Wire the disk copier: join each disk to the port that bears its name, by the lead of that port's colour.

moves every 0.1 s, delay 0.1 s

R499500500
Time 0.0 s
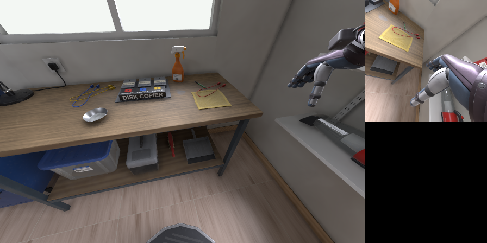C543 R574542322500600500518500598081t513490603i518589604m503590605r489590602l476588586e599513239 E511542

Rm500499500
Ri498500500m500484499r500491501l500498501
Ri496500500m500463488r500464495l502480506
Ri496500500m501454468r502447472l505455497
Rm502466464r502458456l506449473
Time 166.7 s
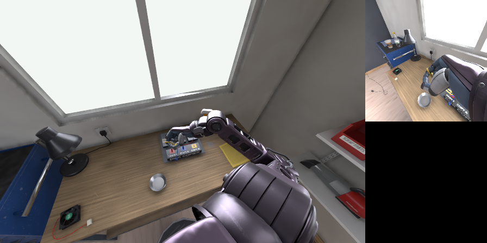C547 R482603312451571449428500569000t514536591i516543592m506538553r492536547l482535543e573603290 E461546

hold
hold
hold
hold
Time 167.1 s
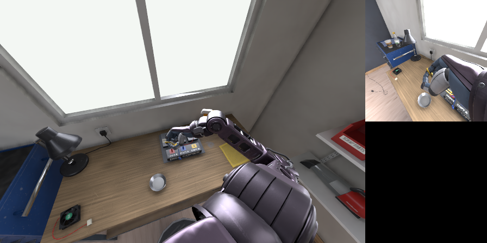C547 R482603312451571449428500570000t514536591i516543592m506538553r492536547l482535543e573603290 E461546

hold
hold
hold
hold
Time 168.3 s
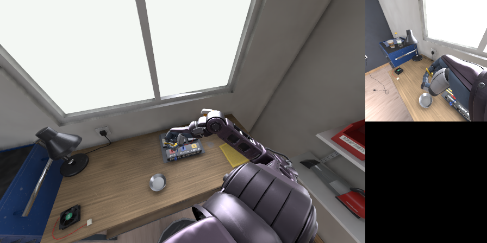C547 R481603309453570446425500566000t514536591i516543592m506538553r492536547l482535543e572603291 E461546

R490496482497489502500e499493511
R490496481497489502500e502488513
R491496482497490502500e500490512
R491496482497490502500
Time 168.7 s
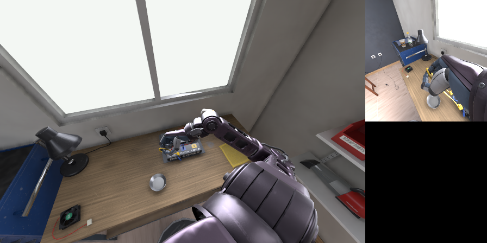C547 R478601302460566437416501554000t514536591i516543592m506538553r492536547l482535543e572600296 E461546

R490496483497490502500
R489496482497489502500
R489497482497489502500
R490496482497490502500
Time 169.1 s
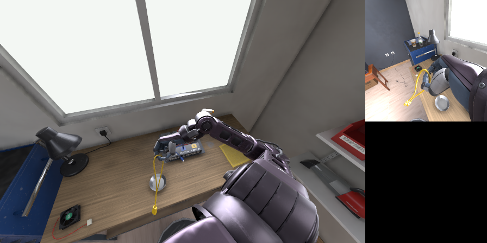C547 R475600295468563429409501541000t514536591i516543592m506538553r492536547l482535543e568601300 E461546

R490496483497490501500
R491496483497490501500
R491497485497491502500
R493497488498493502500e492501506
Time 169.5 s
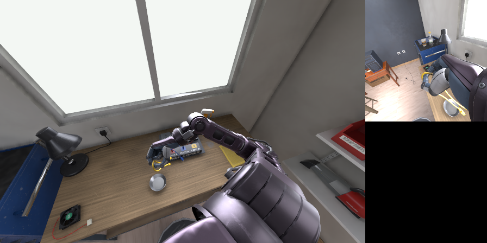C547 R472598288477559423404500528000t514536591i516543592m506538553r492536547l482535543e562603303 E461546

R496498492499496501500e497498505
R498499496e500497502
hold
hold
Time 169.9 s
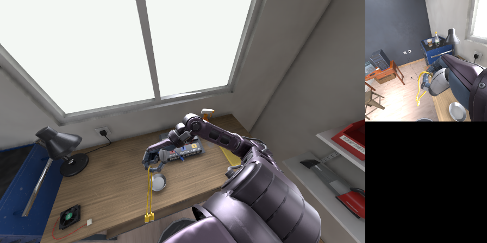C547 R471598286480558421403499523000t514536591i516543592m506538553r492536547l482535543e561603304 E461546

hold
hold
hold
hold
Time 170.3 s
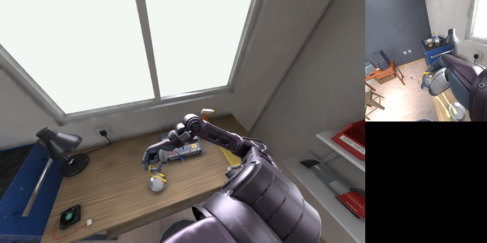C547 R471598286480558421403499524000t514536591i516543592m506538553r492536547l482535543e561603304 E461546

hold
R499500499
hold
hold
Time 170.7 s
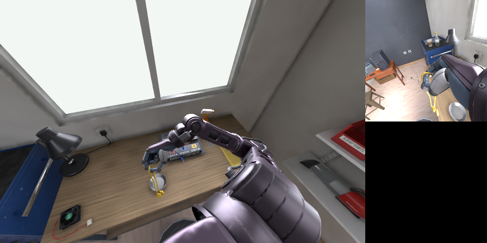C547 R471598286480558421403499524000t514536591i516543592m506538553r492536547l482535543e561603304 E461546

hold
hold
hold
hold
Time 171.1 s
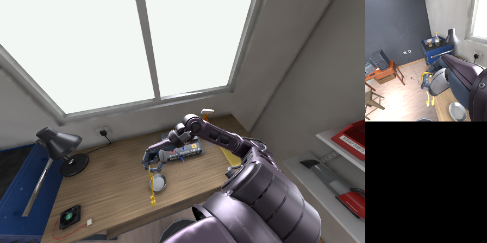C547 R471598286480558421403499524000t514536591i516543592m506538553r492536547l482535543e561603304 E461546

hold
hold
hold
hold
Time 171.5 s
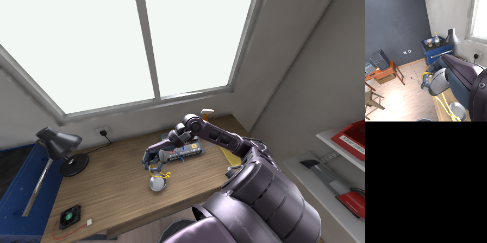C547 R471598286480558421403499524000t514536591i516543592m506538553r492536547l482535543e561603304 E461546

hold
hold
hold
hold
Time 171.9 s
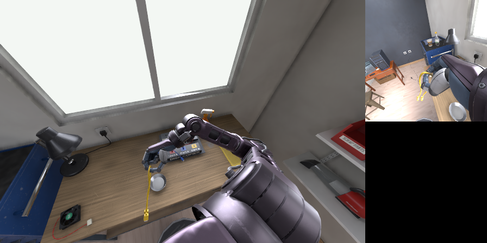C547 R471598286480558421403499524000t514536591i516543592m506538553r492536547l482535543e561603304 E461546

hold
hold
hold
hold
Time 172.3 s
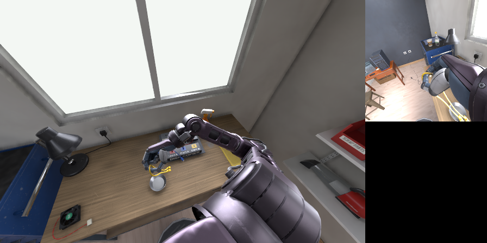C547 R471598286480558421403499524000t514536591i516543592m506538553r492536547l482535543e561603304 E461546

hold
hold
hold
hold
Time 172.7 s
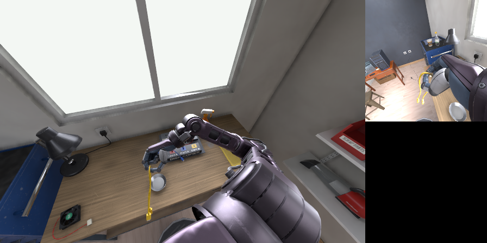C547 R471598286480558421403499524000t514536591i516543592m506538553r492536547l482535543e561603304 E461546

hold
hold
hold
hold
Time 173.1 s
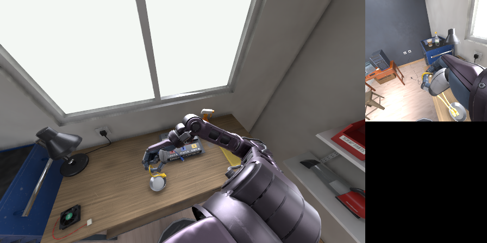C547 R471598286480558421403499524000t514536591i516543592m506538553r492536547l482535543e561603304 E461546

hold
hold
hold
hold
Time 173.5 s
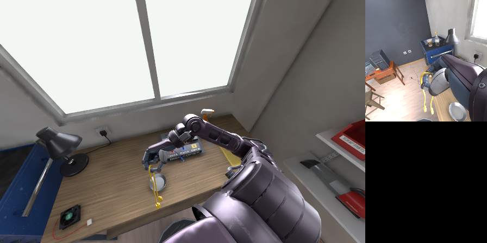C547 R471598286480558421403499524000t514536591i516543592m506538553r492536547l482535543e561603304 E461546

hold
hold
hold
hold
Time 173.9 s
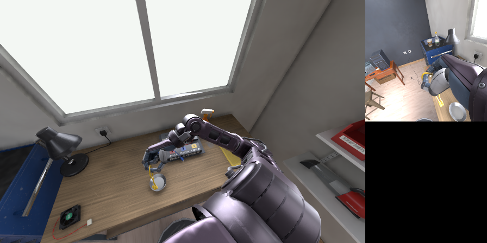C547 R471598286480558421403499524000t514536591i516543592m506538553r492536547l482535543e561603304 E461546

hold
hold
hold
hold
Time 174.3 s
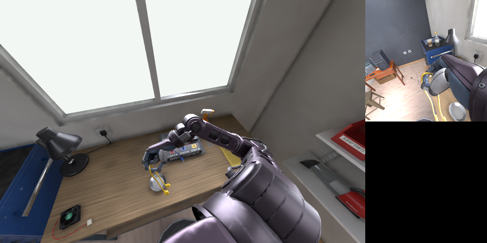C547 R471598286480558421403499524000t514536591i516543592m506538553r492536547l482535543e561603304 E461546

hold
hold
hold
hold
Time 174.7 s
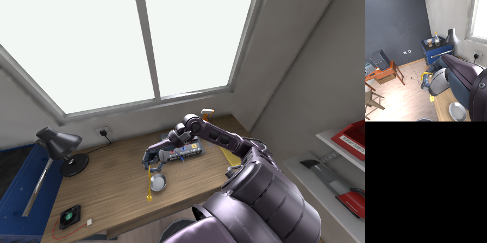C547 R471598286480558421403499524000t514536591i516543592m506538553r492536547l482535543e561603304 E461546

hold
hold
hold
hold
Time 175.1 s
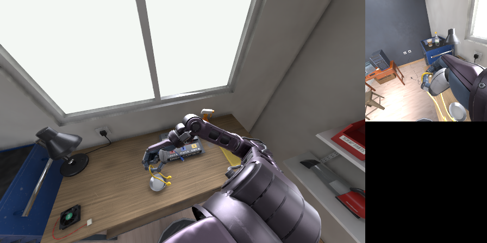C547 R471598286480558421403499524000t514536591i516543592m506538553r492536547l482535543e561603304 E461546

hold
hold
hold
hold
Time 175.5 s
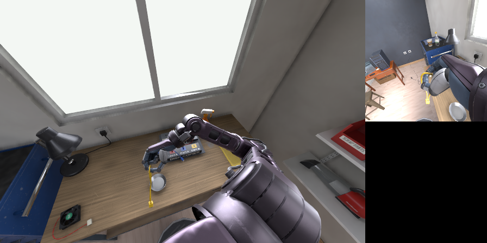C547 R471598286480558421403499524000t514536591i516543592m506538553r492536547l482535543e561603304 E461546

hold
hold
hold
hold
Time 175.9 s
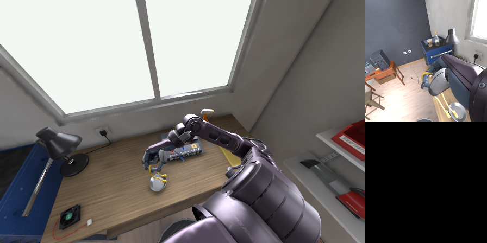C547 R471598286480558421403499524000t514536591i516543592m506538553r492536547l482535543e561603304 E461546

hold
hold
hold
hold
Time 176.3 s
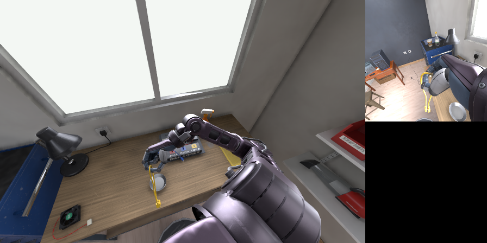C547 R471598286480558421403499524000t514536591i516543592m506538553r492536547l482535543e561603304 E461546

hold
hold
hold
hold
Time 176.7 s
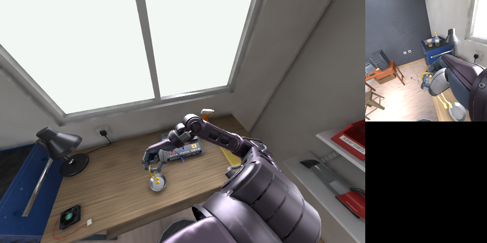C547 R471598286480558421403499524000t514536591i516543592m506538553r492536547l482535543e561603304 E461546

hold
hold
hold
hold
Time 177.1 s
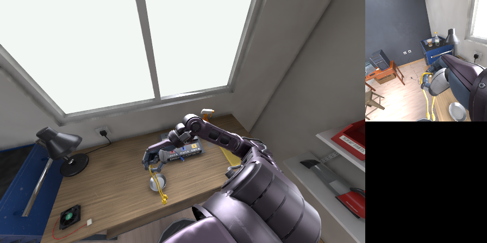C547 R471598286480558421403499524000t514536591i516543592m506538553r492536547l482535543e561603304 E461546

hold
R499503499e501503500
R499508499e501508500
R499515499e501515500
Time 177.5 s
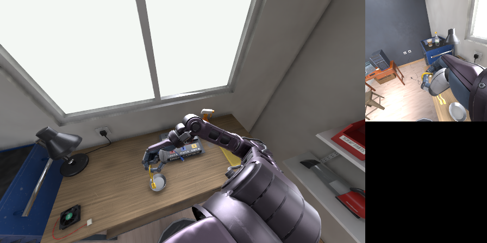C547 R471598286480558421403499524000t514536591i516543592m506538553r492536547l482535543e561603304 E461546

R499521499e501520499
R499527500e502524497
R499528500e501524497
R499524499e501523499
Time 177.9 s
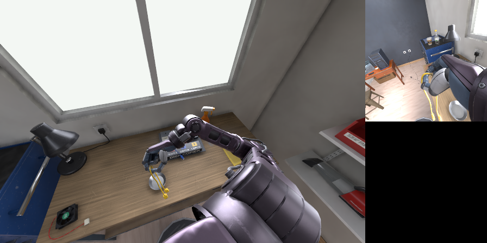C547 R471599286480558421403499524000t514536591i516543592m506538553r492536547l482535543e561605303 E461546

R499522499e501522501
R499523499e501523500
R499524499e501523500
R499523499e500523500
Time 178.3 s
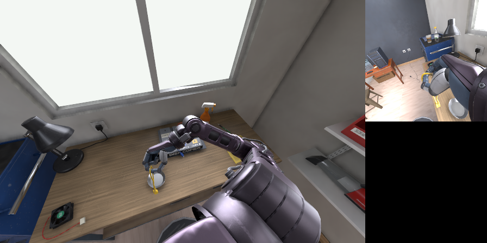C547 R471599286480558421403499524000t514536591i516543592m506538553r492536547l482535543e561605303 E461546

R499522499e500523500
R499522499e500523500
R499523499e501523500
R499523499e501523500
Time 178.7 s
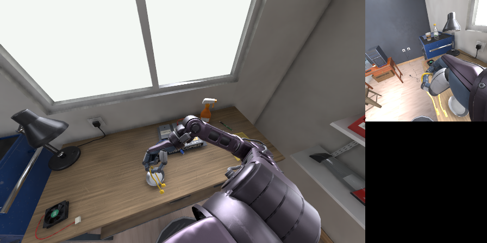C547 R471599286480558421403499524000t514536591i516543592m506538553r492536547l482535543e561605303 E461546

R499523499e501523500
R499520500e500522501
R499515500e499520503
R499509499e500512503
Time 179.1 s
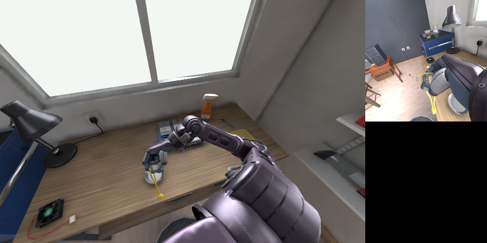C547 R471599286480558421403499524000t514536591i516543592m506538553r492536547l482535543e561604304 E461546

R499503499e500504501
hold
hold
hold
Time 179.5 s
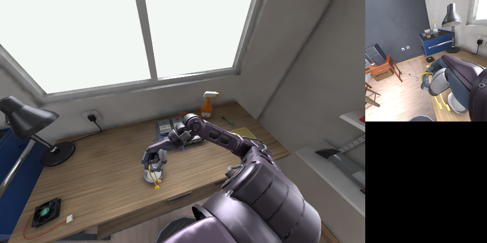C547 R471597286480558421403499524000t514536591i516543592m506538553r492536547l482535543e561603304 E461546

hold
hold
R506501508501500499500
R513502517e517484502
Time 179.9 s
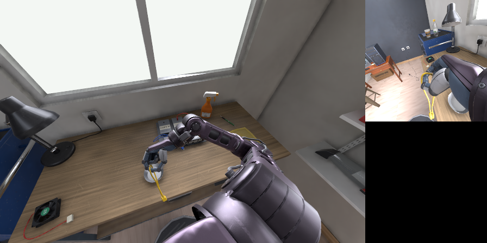C547 R471598286480558421403499524000t514536591i516543592m506538553r492536547l482535543e562602304 E461546

R517502523502500499500e523476503
R518503525502500499500e520479501
R518502526502500499500
R518503525502500499500e515484499
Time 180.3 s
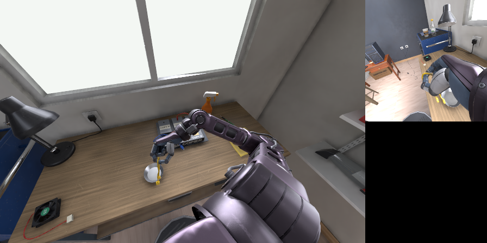C547 R477599295481560422403500524000t514536591i516543592m506538553r492536547l482535543e569595305 E461546

R518503524502500499500e516478501
R518503524503500499500e514480501
R519503524e512482500
R519505523502500499500e512481500
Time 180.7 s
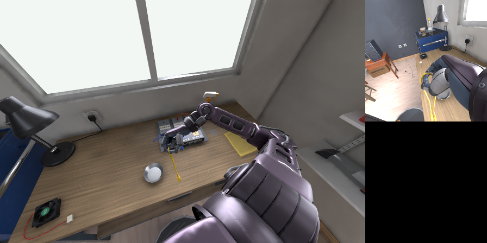C547 R485600305481562424403500524000t514536591i516543592m506538553r492536547l482535543e574587305 E461546

R519507521502500499500e512479500
R519508518503500499500e511480499
R520510516503500499500e510487496
R521511514503500499500e509489495
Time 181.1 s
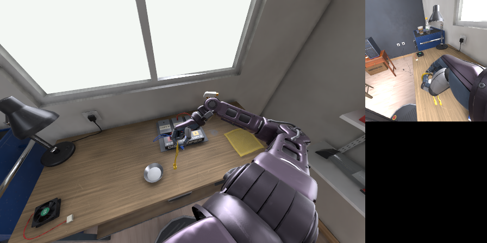C547 R493603314482565426403500524000t514536591i516543592m506538553r492536547l482535543e579580304 E461546

R520513512503500499500e508491495
R520514510503500499500e508490495
R520515508503500499500e507491495
R520515508503499499500e507496493
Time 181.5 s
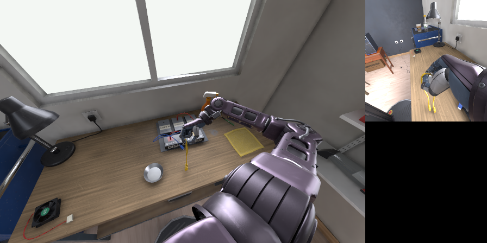C547 R501608319482567428403500524000t514536591i516543592m506538553r492536547l482535543e582576302 E461546

R520516507503499499500e506498493
R521517506504500499500e506497493
R521518505505500498500e507494493
R521519505505500498500e506496493
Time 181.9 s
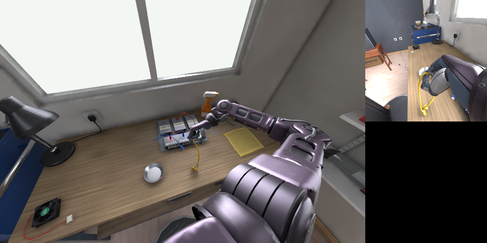C547 R510615322483571432403500524000t514536591i516543592m506538553r492536547l482535543e585575299 E461546

R521520505506500498500e505501492
R521521504506500498500e505504490
R521521503507500498500e506499491
R522521503507500498500e505498493
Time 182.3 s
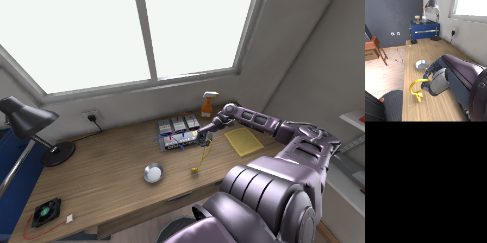C547 R519623324484576437403500524000t514536591i516543592m506538553r492536547l482535543e587575296 E461546

R522521504507499498500
R522521504507499498500
R521522503507500497500
R521522503507500497500
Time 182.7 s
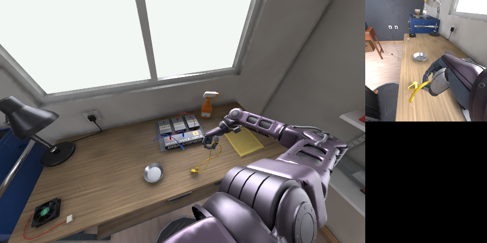C547 R528632326486582445403500524000t514536591i516542592m506538553r492536547l482535543e588577292 E461546

R522521503507500498500
R522521503508500498500
R522522503507500498500
R522522504507500498500
